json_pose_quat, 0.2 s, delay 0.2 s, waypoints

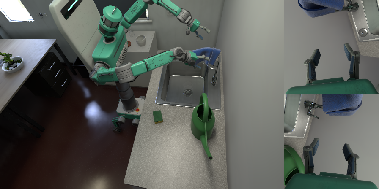R 748 -145 354, 79 24 -57, 54 17 82, 69. L 752 160 353, 78 -26 -57, -53 19 -82, 69. Base. Camera 687 -1046 1217, -26 56 -79, 96 22 -17
{"right": {"position": [0.748, -0.145, 0.354], "rotation": [0.276, 0.525, 0.714, 0.373], "gripper": 0.069}, "left": {"position": [0.752, 0.160, 0.353], "rotation": [0.274, -0.513, 0.721, -0.376], "gripper": 0.069}, "base": [0.000, 0.000, 0.000]}

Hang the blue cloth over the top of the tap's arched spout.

{"right": {"position": [0.625, -0.162, 0.378], "rotation": [0.245, 0.540, 0.735, 0.329], "gripper": 0.116}, "left": {"position": [0.628, 0.179, 0.377], "rotation": [0.241, -0.529, 0.744, -0.330], "gripper": 0.115}}
